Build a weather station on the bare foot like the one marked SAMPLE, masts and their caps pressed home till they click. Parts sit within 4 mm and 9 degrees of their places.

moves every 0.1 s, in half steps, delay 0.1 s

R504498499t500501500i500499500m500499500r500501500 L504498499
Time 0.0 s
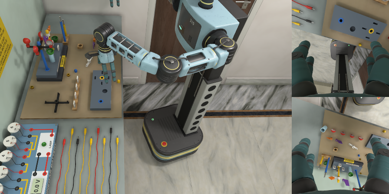C552 R467691576500600500535500406112t519434631i519566631m481566631r481434631e525661621 L470714456500600500465500594112t519566631i519434631m481434631r481566631e538670419

R505490489500492502500t500512500i500488500m500488500r500512500 L517498490500496500500
R506478471499482504500 L539498474500492500500
R509476446499470506500t500511499i500489499m500489499r500511499e482476486 L566498453500486500500
R514482425497462506500t500511499i500490499m500490499r500510499 L588496437500480500500
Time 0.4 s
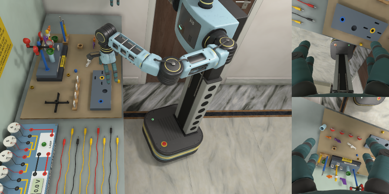C552 R467690574499600499541500409094t519445631i519556632m481556632r481444632e524660620 L474714454500600500462500593112t519566631i519434631m481434631r481566631e539670417

R516496411495456507500t500512500i500489500m500489500r500511500 L603496427500476500500
R515508407495454507500t500513500i500488500m500488500r500512500 L610498422502476500500
R514514407493452507500t500513500i500488500m500488500r500512500 L614498422502476498500
R514516409493452507500t500512500i500488500m500488500r500512500 L614500422500474498500
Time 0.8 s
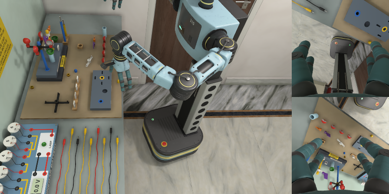C552 R469689559496600497562500421067t519460631i519543631m481543631r481457631e521655617 L490714442499600500451499587112t519566631i519434631m481434631r481566631e551672401

R514518409493452505500t500505500i500488500m500488500r500512500 L615500424500474498500
R514518409493454505500t500505500i500495500m500495500r500505500 L614502422500474498500
R516518409491454505500i500495500m500495500r500505500 L612504422499474496500
R516518409491454505500t500505499i500493499m500493499r500507499 L612506422499474496500
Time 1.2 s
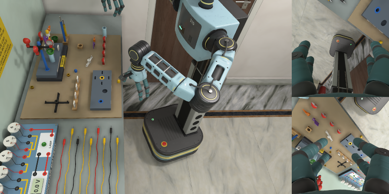C552 R471692544494600492581500441047t519469631i519532631m481532631r481468631e516650613 L508714429498600500438499579112t519566631i519434631m481434631r481566631e569673388

R516518411491452505500t500512498i500481496m500481496r500519496 L612508422501474496500
R514518411490452503500t500499500i500499500m500499500r500501500 L612508422502474498500
R514518413490454503500t500496501 L612510422500474498500
R514518413488454502500 L612510422500474498500
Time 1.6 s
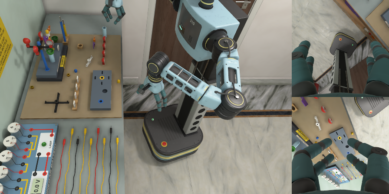C552 R473695529495599486594500465032t519474630i519523630m481523630r481477630e511646606 L527715416499600500427499569112t519566631i519434631m481434631r481566631e592672382

R514518413488454502500 L610512422500474498500
R513518415488454502500i500502500m500502500r500498500 L611514424500474498500
R511522418490454501500 L611514424500474498500
R511526422490454501500 L611516424500474498500e626472551
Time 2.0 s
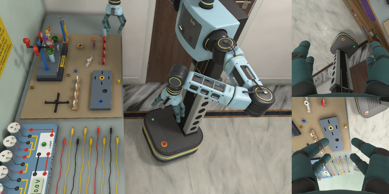C552 R475699514499598480600499491042t519471631i519529631m481529631r481471631e505644598 L545718403499600500418499557112t519566631i519434631m481434631r481566631e617668384

R509530436490458501500 L609518425500474498500
R508534453492464501500e479506467 L607518425500476498500
R504530473494476501500 L600518432500478498500
L591516439498480498500
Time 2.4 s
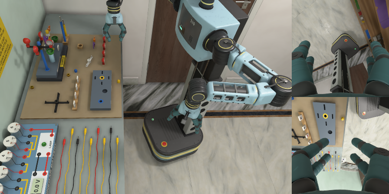C552 R477704503504597476599500515042t519471631i519529631m481529631r481471631e500645589 L563721390500600501410499544112t519566631i519434631m481434631r481566631e637663393

L578512449498482498500
L563510457498484500500
L544506470
L524504485500494500500
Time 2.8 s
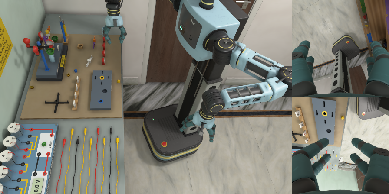C552 R477705502505597475598500519043t519471631i519529631m481529631r481471631e499645588 L575723381500600500406499535112t519566631i519434631m481434631r481566631e648660402

hold
hold
hold
hold
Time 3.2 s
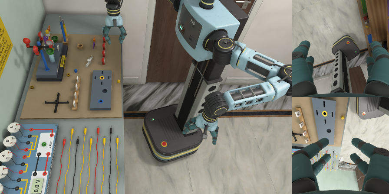C552 R477705502505597475598500518043t519471631i519529631m481529631r481471631e499645588 L577724379500600501406500533112t519566631i519434631m481434631r481566631e649659404

hold
hold
R505498503 L503498504
hold
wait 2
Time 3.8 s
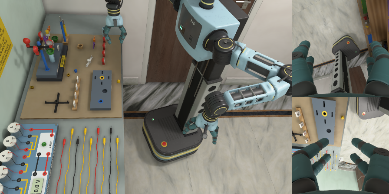C552 R477705502505597475598500518043t519471631i519529631m481529631r481471631e499645588 L577724379500600500406500533112t519566631i519434631m481434631r481566631e649659404

R499492522500488500500
R494486541500478500500
R489498568500464500500
R484518587500458500500
R481538599502452500500
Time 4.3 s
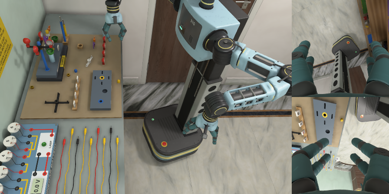C552 R476704507507597476596500528043t519471631i519529631m481529631r481471631e500647592 L577724379500600501406500533112t519566631i519434631m481434631r481566631e649659404

R480546604502450500500
R482550601502450502500
R482550601502450502500 L502498502
R482552601502450502500e525524537
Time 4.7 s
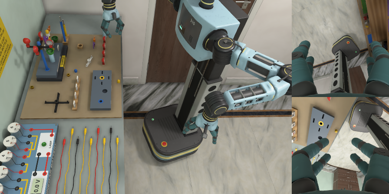C552 R473711524514597479584500554043t519471631i519529631m481529631r481471631e504654602 L577724380500600500406500533112t519566631i519434631m481434631r481566631e649659404

R482550601502450502500e525522533
R480552602502450502500
R480550604502450502500
R480552604502450502500
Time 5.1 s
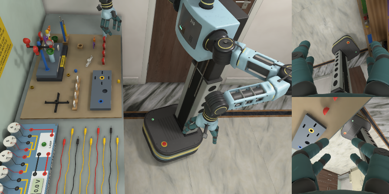C552 R470720541518597484565500576043t519471631i519529631m481529631r481471631e509658608 L577724380500600500406500533112t519566631i519434631m481434631r481566631e649659404

R480552604502450502500
R480550602502450502500
R478550602502450502500
R478550602503450504500
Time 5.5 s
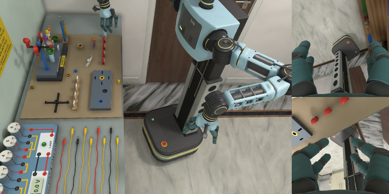C552 R466729558521597490541500591043t519471631i519529631m481529631r481471631e512663612 L577723380500600500406500533112t519566631i519434631m481434631r481566631e649659404

R478550604503450504500
R478550604500450502500
R476550604500450502500
R476552602500450502500
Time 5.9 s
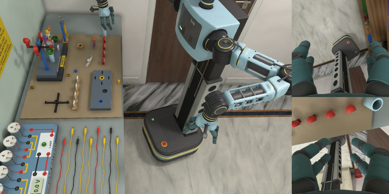C552 R462737576522597497513500599043t519471631i519529631m481529631r481471631e514666614 L577723380500600500406500533112t519566631i519434631m481434631r481566631e649659404

R475552600503450504500
R478552590503454504500
R482550575501458504500
R487546554500466502500
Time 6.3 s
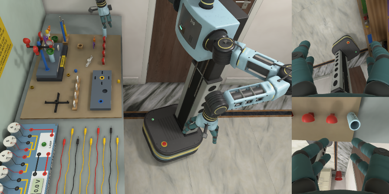C552 R458746593521598503485500599043t519471631i519529631m481529631r481471631e514668614 L577723380500600500406500533112t519566631i519434631m481434631r481566631e649659404

R492540533500474502500
R496526517
hold
hold
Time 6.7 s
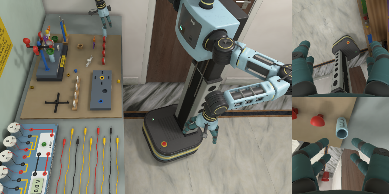C552 R456753600520598506469500595043t519471631i519529631m481529631r481471631e513670613 L577723380500600500406500533112t519566631i519434631m481434631r481566631e649659404

hold
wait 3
R502498498
hold
hold
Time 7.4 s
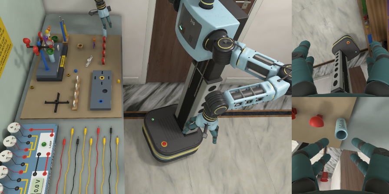C552 R456754600520598507468500595043t519471631i519529631m481529631r481471631e513670613 L577723380500600500406500533112t519566631i519434631m481434631r481566631e649659404

hold
R500524502500498500500
R499546504
R499554504
R501548504
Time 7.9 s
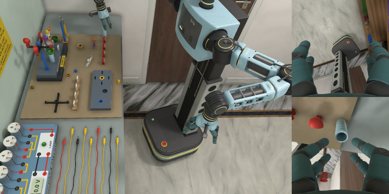C552 R455757600520598507467500595043t519471631i519529631m481529631r481471631e512670612 L577723380500600500406500533112t519566631i519434631m481434631r481566631e649659404

R500530502
R502514502
hold
hold
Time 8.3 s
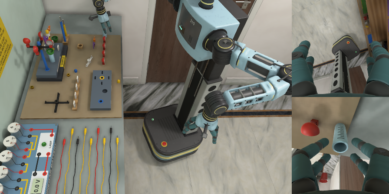C552 R455763601520598507467500595043t519471631i519529631m481529631r481471631e510672610 L577723380500600500406500533112t519566631i519434631m481434631r481566631e649659404

hold
hold
Rt500505500i500495500m500495500r500505500
hold
Rt500505500i500495500m500495500r500505500
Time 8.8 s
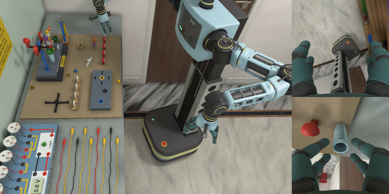C552 R455763600520598507467500594038t519473631i519527631m481527631r481473631e510672610 L577723380500600500406500533112t519566631i519434631m481434631r481566631e649659404

Rt500505500i500495500m500495500r500505500
Rt500505500i500495500m500495500r500505500
Rt500505500i500495500m500495500r500505500
Rt500505500i500495500m500495500r500505500
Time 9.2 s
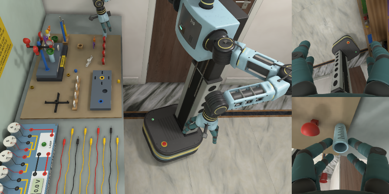C552 R455763600520598507467500594026t519479631i519522631m481521631r481479631e510672610 L577723380500600500406500533112t519566631i519434631m481434631r481566631e649659404

Rt500500499i500501500m500495500r500505500
Rt500499500m500495500r500505500
Rm500495500r500505500
Ri500499500m500495500r500505500
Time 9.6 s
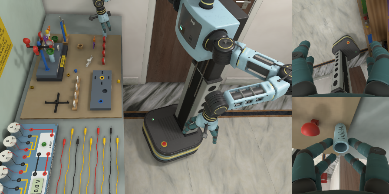C552 R455763600520598507467500594027t519479631i519522631m481516631r481484631e510672610 L577723380500600500406500533112t519566631i519434631m481434631r481566631e649659404

Rm500495500r500505500
Rm500495500r500505500
Rm500495500r500505500
Rm500495500r500505500
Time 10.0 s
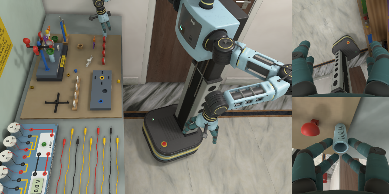C552 R455763600520598507467500594027t519479631i519522631m481510631r481490631e510672610 L577723380500600500406500533112t519566631i519434631m481434631r481566631e649659404

Rm500495500r500505500
Rt500503499i500496499m500498499r500502499
Rt500507498i500491498m500494497r500506497
Rt500510497i500486496m500489494r500511494
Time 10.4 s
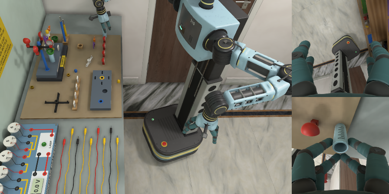C552 R455763600520598507467500594025t519480631i519521631m481507631r481493631e510672610 L577723380500600500406500533112t519566631i519434631m481434631r481566631e649659404

Ri500485495m500488494r500512494
R502488500
R502468500
R502446500
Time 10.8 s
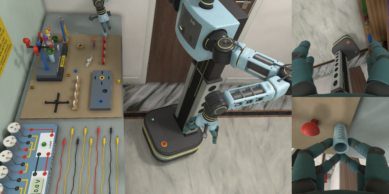C552 R455762600520598507467500594022t519481631i519520631m481506630r481494630e510672610 L577723380500600500406500533112t519566631i519434631m481434631r481566631e649659404

R502430502
R502428502
R502434502
R502452500
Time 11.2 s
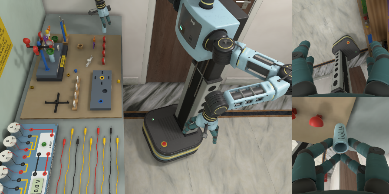C552 R455752601519598507467500594022t519481631i519520631m481506630r481494630e513670613 L577723380500600500406500533112t519566631i519434631m481434631r481566631e649659404

R502472500
hold
hold
hold
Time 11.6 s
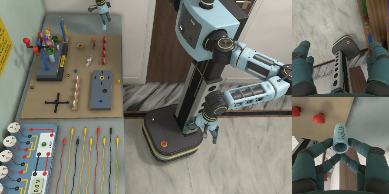C552 R455747600520598507467500594022t519481631i519520631m481506630r481494630e515669614 L577723380500600500406500533112t519566631i519434631m481434631r481566631e649659404

B500500501
B503498508
B508495523
B514492539
B518490552
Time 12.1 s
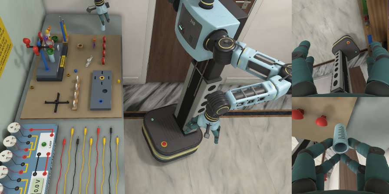C552 R452747597519598507465500594022t519481631i519520631m481506630r481494630e510669612 L580723380500600500405500530112t519566631i519434631m481434631r481566631e651659406

B522488562
B524487569
B525487571
B524488569
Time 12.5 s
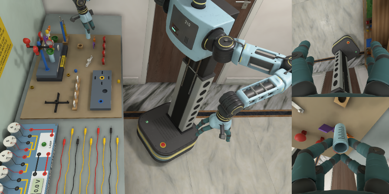C552 R428747571518598511449500586022t519481631i519520631m481506630r481494630e483669597 L593723380500600500401500513112t519566631i519434631m481434631r481566631e658659419

B522489562
B518490552
B514492538
B508495523
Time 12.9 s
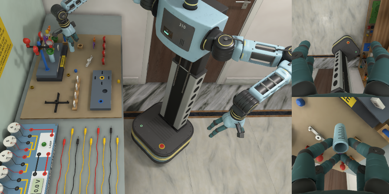C552 R409747540516598514434500575022t519481631i519520631m481506630r481494630e459669576 L606724383500600500400500495112t519566631i519434631m481434631r481566631e664659433

hold
hold
hold
hold
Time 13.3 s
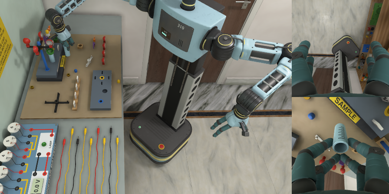C552 R406747533515598515431500572022t519481631i519520631m481506630r481494630e454669571 L609723384500600500400500491112t519566631i519434631m481434631r481566631e665659437

hold
hold
hold
hold
